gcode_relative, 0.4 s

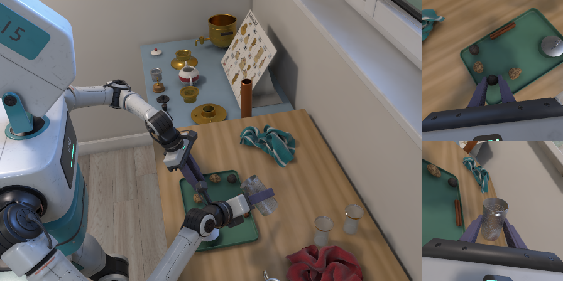R 633 -38 108, 75 54 -38, 61 -37 70, 57. L 473 137 22, 37 -16 -91, -40 -92 0, 30. Base. Camera 386 -878 1053, 10 76 -64, 98 -17 -4

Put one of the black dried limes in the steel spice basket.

T1 G91 G1 X0.0 Y0.0 Z0.0 A0.0 B0.0 C0.0 S48.8
T2 G91 G1 X16.2 Y-17.0 Z56.4 A-0.3 B-0.4 C-2.5 S25.5
